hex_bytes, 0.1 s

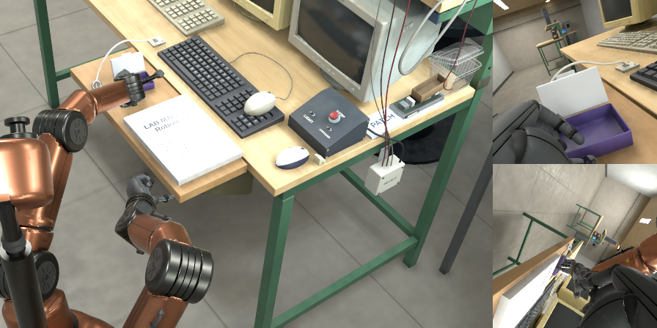R -113 1287 1190, 57 42 71, -77 -5 64, 54, tips 13 -6 104, 13 85 105, 5 37 62, -8 34 55. L -209 1378 1654, 31 84 45, 67 14 -73, 8, tips 12 -25 104, 13 -54 106, 6 -36 60, -8 -34 55. Camera 1399, 5 71 70, 100 -8 0

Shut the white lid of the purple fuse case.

8008008008008008005318008008008008008008008008008008008008217F67CE800800800E668008008008008008007FA80180C800800800
